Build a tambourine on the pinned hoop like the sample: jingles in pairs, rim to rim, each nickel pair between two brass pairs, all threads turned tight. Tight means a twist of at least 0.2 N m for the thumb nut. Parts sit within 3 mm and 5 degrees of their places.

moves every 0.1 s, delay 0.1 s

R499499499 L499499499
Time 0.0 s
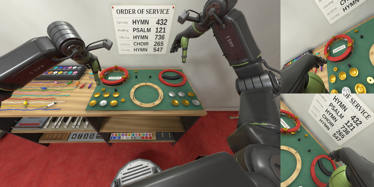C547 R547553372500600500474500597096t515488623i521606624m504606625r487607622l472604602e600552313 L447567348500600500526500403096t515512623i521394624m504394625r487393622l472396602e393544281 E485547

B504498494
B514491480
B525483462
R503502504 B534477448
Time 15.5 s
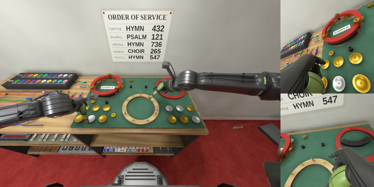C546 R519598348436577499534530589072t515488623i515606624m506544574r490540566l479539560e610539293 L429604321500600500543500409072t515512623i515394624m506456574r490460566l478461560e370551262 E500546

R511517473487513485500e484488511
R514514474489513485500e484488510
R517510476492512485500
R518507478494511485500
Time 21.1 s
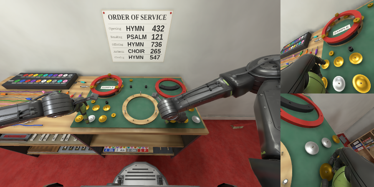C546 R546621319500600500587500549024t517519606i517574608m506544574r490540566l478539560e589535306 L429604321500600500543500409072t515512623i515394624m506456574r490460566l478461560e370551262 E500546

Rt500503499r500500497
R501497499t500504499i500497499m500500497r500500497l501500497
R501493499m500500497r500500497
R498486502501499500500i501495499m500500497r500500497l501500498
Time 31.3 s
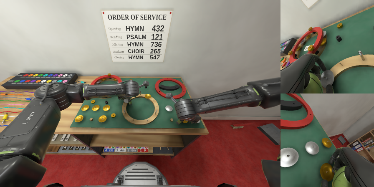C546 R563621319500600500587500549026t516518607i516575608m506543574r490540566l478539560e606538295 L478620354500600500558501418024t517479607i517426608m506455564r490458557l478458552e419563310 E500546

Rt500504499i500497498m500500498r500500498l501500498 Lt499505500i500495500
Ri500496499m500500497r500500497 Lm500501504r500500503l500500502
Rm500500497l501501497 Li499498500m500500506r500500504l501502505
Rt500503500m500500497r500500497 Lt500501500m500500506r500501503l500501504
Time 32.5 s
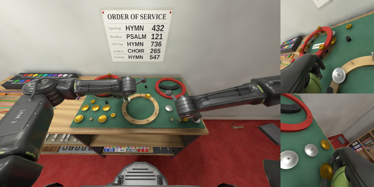C546 R561616320500600500588500548023t517521606i517573607m506544565r490541558l478541553e605535295 L472611347500600501564501423030t516484607i516422607m506457574r490459565l478460558e414555309 E500546

R458486524500503500500 L468499464499487500500
R454495527500503500500 L468501464499486500500r500501501e484462490
R454500527500502500500 L468501465499487500500e489449490
R459505524500502501500 L472500469500488500500e485476488
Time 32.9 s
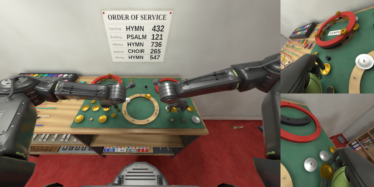C546 R545609330500600500589500545023t517521606i517573607m506544565r490542558l478541552e590532305 L459611331500600500578500437030t516484607i516422607m506457574r490460566l479461559e406546304 E500546

R464508520 L477503472499490500500e483498489
R474508515501501500500 L483503480499493500500e489503492
R484506510501501500500 L490502487500495500500
R493504504 L496501493
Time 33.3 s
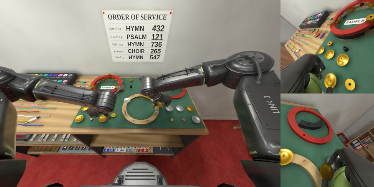C546 R529612340500600499590500543023t517521606i517573607m506544565r490542558l478541552e574536312 L449612320500600500586500450030t516484607i516422607m506457574r490460566l479461559e399540299 E500546

L499500497
hold
hold
hold
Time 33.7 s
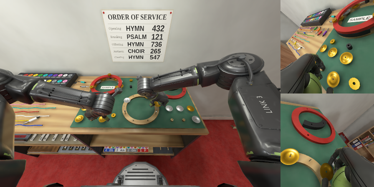C546 R526614341500600500591500542023t517521606i517573607m506544565r490542558l478541552e571537313 L447612318500600500588500452030t516484607i516422607m506457574r490460566l479461559e398541299 E500546

hold
L502499500
R502499500
hold
R501499499
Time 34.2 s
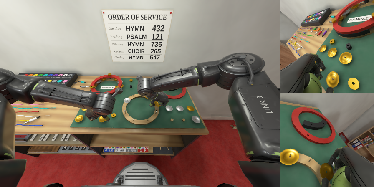C546 R527614341500600500591500542023t517521606i517573607m506544565r490542558l478541552e572537313 L447612319500600500587500452030t516484607i516422607m506457574r490460566l479461559e398541299 E500546

hold
hold
R500501498 L499508500
R501503497 L498517501500500501500
R501505498 L499516501
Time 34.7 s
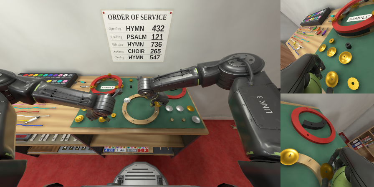C546 R527614341500600500591500542023t517521606i517573607m506544565r490542558l478541552e572537313 L447615319500600500588500452030t516484607i516422607m506457574r490460566l479461559e398542299 E500546

R501506499 L500510500500500500500
R500508499 L501506499
R500510499 L501504499
R501509499e497503501
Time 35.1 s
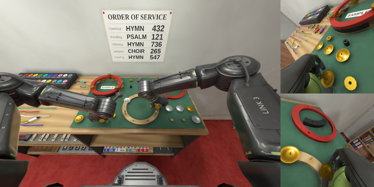C546 R527618340500600500591500542023t517521606i517573607m506544565r490542558l478541552e571539313 L447620319500600500588500452030t516484607i516422607m506457574r490460566l479461559e399545300 E500546

R501506499
R500502499
hold
hold
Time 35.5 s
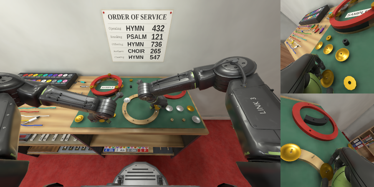C546 R527620340500600500591500542023t517521606i517573607m506544565r490542558l478541552e570540313 L447620319500600500588500452030t516484607i516422607m506457574r490460566l479461559e399545300 E500546

R501499499t500503500i500497499 Lt501496499i501505500
Rt500501500i500499500 Lt501495499
Rt500499500i500501500 Li501505500
Rt499497500i500503500 Lt500499500i500501500
Rt498495500i500505500 Lt500498500i500502500m500500498r500500498l500500498
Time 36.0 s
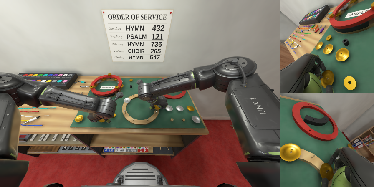C546 R527620340500600500591500542023t517520607i517573607m506544565r490542558l478541552e571540313 L447620319500600500588500452023t517480606i517427607m506457574r490460566l479461559e399545300 E500546

Rt499496500i499504500m500499504r500500502l500500502 Lt500497499i500503499m500500497r500500497
Rm500500506l500500503 Lm500500497r500500497l501500497
Rm500500506r500499506l500499503 Lt500497499i500504499m500500497r500500497
R501498499t500499500m500500505l500500502 L500498499t500496499m500500497r500500497l501499498
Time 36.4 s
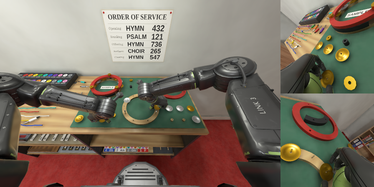C546 R527620340500600500591500542030t516516607i516578607m506544569r490542560l478541555e571540313 L447620319500600500588500452023t516480606i516426607m506457571r490460563l479461557e399545300 E500546

R501491499r500499504l500500502 L500494499m500500497r500500497l500500498
R503483498m500500502r500500502 L502489500i501505499m500500497r500500497l500500498
R514477494r500500502l500500502 L507482505500503500500
R527475488500499500500m500500501 L514478512500507500500m500499498r500499498l500499498e509484504
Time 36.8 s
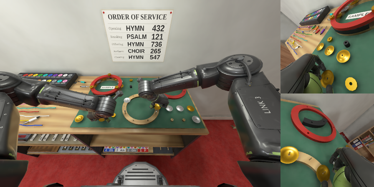C546 R528615340500600500591500542030t516516607i516578607m506544573r490541565l478540557e572538313 L447617320500600500587500451023t516480606i517426608m506457567r490460559l479461554e399544300 E500546

R540482483500498500500 L524481523500510500500e517485509
R549492481500498500500l501499502 L531488531500513500500e522491512
R552498480500498500500 L534494535500515500500m500500499r499498499l500499499e524496513
R551498479500498500500l501499501 L535497536500515500500e525497513
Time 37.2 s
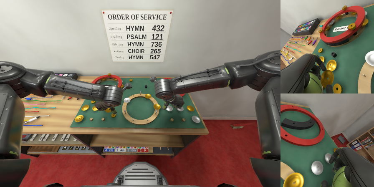C546 R546609333500600500589500545030t516516607i516578607m506544574r490541566l478540559e589532306 L458610331499600499578500437024t516480606i517426608m506456565r490459558l479460552e405539303 E500546

R550500479500498500500 L534499535500514500500
R549502479e546503461 L534499535501514499500
R545505481500499499500e539505462 L534500535501515499500
R539508483500498499500e532510464 L533501535501515499500
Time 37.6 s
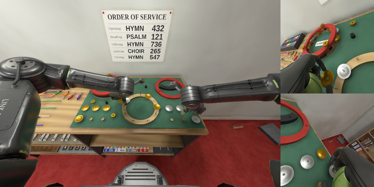C546 R568610324499600500588501547030t516516607i516578607m506544574r490541566l479539560e610533290 L473610347500600499562500421024t516480606i517427608m506456565r490458557l478459552e416538309 E500546

R528508487e526515470 L529502532501513499500
R518505492e517516479 L525503527501511499500
R508503496 L518504520501508500500
L511503513501505500500
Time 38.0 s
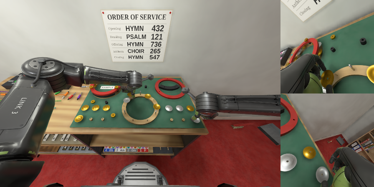C546 R580614319499600500587501548030t516516607i516578607m506544574r490541566l479539560e621538277 L486611361500600499546500411024t516480606i517427608m506456565r490458557l478459552e426540312 E500546

L504501506501503499500
hold
hold
hold
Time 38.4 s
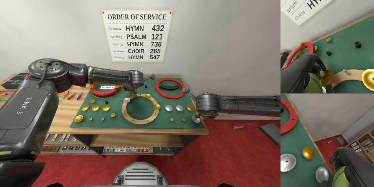C546 R580614319500600500587500548030t516516607i516578607m506544574r490541566l479539560e622539276 L488612363500600500543500410024t516480606i517427608m506456565r490458557l478459552e429541313 E500546

L500499499
hold
hold
R498498499
hold
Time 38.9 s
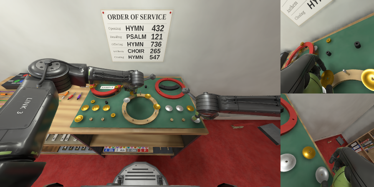C546 R580614319500600500588500548030t516516607i516578607m506544574r490541566l479539560e622539276 L488612363500600500543500410024t516480606i517427608m506456565r490458557l478459552e429541313 E500546

hold
hold
R499507498 L499502499
R499515497 L498505499
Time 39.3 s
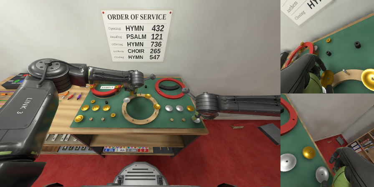C546 R579614319500600500588500548030t516516607i516578607m506544574r490541566l479539560e622539276 L488612363500600500543500410024t516480606i517427608m506456565r490458557l478459552e429541313 E500546

R499514498501500500500 L498506500
R499509499 L499506500
R499506499e500510501 L499508499
R499504499e501509500 L499510498
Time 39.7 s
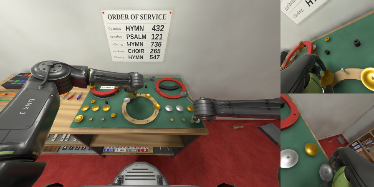C546 R579620319500600500587500549030t516516607i516578607m506544574r490541566l479539560e621541278 L488616363500600500543500410024t516480606i517427608m506456565r490458557l478459552e429543313 E500546

Re500504500 L499509499
L499506499
L499502499
hold
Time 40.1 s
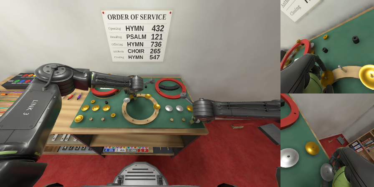C546 R579621319500600500587500548030t516516607i516578607m506544574r490541566l479539560e621544278 L488619363500600500543500410024t516480606i517427608m506456565r490458557l478459552e430546314 E500546

hold
hold
hold
L498499499
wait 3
Rt501505499i501495500 Lt500498500i500503499
Lt501500500i500501500
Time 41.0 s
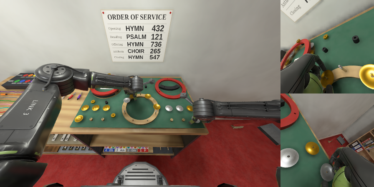C546 R579621319500600500587500548030t516516607i516578607m506544574r490541566l479539560e622544278 L488619363500600500543500410024t516480606i517427608m506456565r490458557l478459552e430546314 E500546

Ri501495500 Lt499502500i500498500
Rt500501500i500499500 Lt498504500i500495500
Rt500502500i500497499m500500498r500500498l500500498 Lt499505501m500500502r500501502l500501501
Rt500503500m500500497r500500497 Li499497500m500501505r500501504l500500503
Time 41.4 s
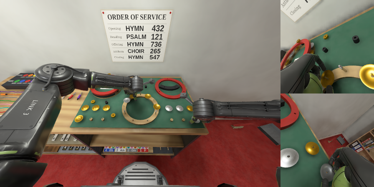C546 R579621319500600500587500548023t516520606i517573608m506544574r490541566l479539560e622544278 L488619363500600500543500410027t516482606i517424608m506456565r490458557l478459552e430546314 E500546

Rt500504499i500497499m500500497r500500497l501500497 Lm500500506l500501503
Ri501496499m500500497r500500497 Lm500500506
R499496499m500500497r500500497l501500498 L499495499m500500504r500500502l501502503
R499492499t501504499m500500497r500500497l500500498 L499488499m500500503l501501503
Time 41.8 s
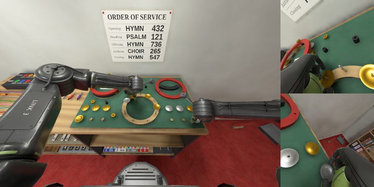C546 R579621319500600500587500548023t516520606i517573607m506544570r490540563l479539557e622544278 L488619363500600500543500410031t516485607i516422608m506456571r490459561l478460555e430546314 E500546

R494485502500498500500m500500497r500500497l500500498 L492482495500498500500r500500502l501501503
R484478509500496499500 L481479489500496500500r500500502e484484495
R472479516500493499500m500500497r500501498l500501498 L470483482500493500500r500500502l500500502
R461486523500491500500 L461490476500491500500r500500502
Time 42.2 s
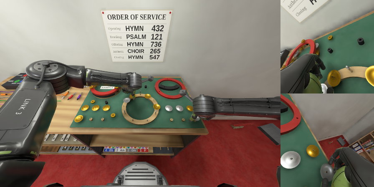C546 R576615321500600500586500551023t517521606i517573607m506544567r490540559l479539554e620541280 L484613361500600500545500411031t516485607i516422608m506456574r490459564l479461558e425541312 E500546

R455493527500490500500 L457496474499490500500
R454497528500490500500m500501499r499501499l500501499e464494535 L455498473499489500500r500501501e464495485
R455499527500490500500e464495531 L456499473500489500500e465495483
R455498527500489500500e464498528 L456499472500490500500e465498480
